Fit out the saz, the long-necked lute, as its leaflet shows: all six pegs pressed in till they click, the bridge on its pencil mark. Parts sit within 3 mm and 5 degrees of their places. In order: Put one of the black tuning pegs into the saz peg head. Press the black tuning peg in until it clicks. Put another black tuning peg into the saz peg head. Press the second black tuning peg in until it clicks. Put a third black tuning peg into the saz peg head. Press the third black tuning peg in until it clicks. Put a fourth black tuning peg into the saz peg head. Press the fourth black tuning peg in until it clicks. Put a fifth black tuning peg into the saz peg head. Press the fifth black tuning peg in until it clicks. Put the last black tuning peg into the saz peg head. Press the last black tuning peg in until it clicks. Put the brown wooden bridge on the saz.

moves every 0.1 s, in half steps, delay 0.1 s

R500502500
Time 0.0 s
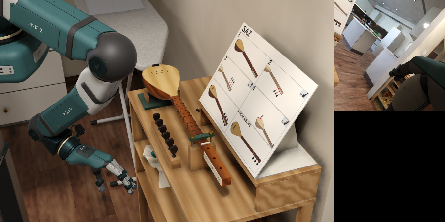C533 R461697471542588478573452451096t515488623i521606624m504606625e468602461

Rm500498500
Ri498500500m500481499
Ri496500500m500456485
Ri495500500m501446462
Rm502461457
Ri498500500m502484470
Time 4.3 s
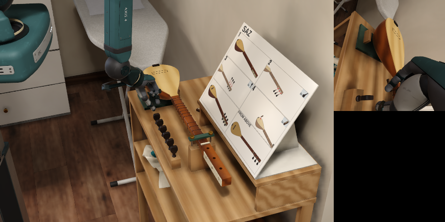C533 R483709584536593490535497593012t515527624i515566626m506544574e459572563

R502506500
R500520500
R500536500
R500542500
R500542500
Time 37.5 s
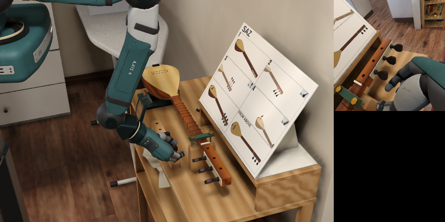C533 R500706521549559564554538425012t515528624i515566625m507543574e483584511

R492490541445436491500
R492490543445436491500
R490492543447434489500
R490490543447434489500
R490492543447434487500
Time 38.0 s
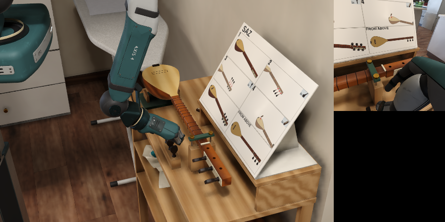C533 R497704530521585548590501457012t515528624i515566625m507543574e482577519

R490492543449434487500
R486494543449434487500
R486494543448434485500
R486496543450434483500
R486500543450434481500
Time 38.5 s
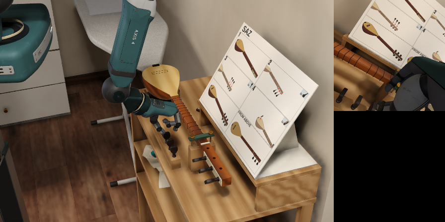C533 R494703539514598513597483519012t515528624i515566625m507543574e479571530

R486506547452434480500
R487522553454434480500
R489540559456436480500
R491548555464446481500
R494550545475458486500
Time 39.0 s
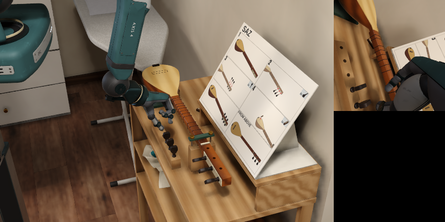C533 R492706550533593485565489575012t515528624i515566625m507543574e474573542

R494548527485476491500
R497548512494490497500
R498546504
R498542502
R498526502
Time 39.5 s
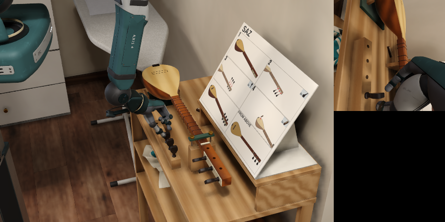C533 R492718556543588481548496588012t515528624i515566625m507543574e471584547

R498510502500500500500
hold
R500502500
Rt500504500i500495500
hold
Ri500495500
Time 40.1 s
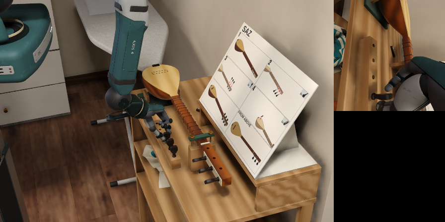C533 R491721557543588481548496588011t515528624i515565625m507543574e471588547

Rt500503500i500495500
Rt500503500i501495500
Ri501494500
Rt500503500i501494500
Rt500503500
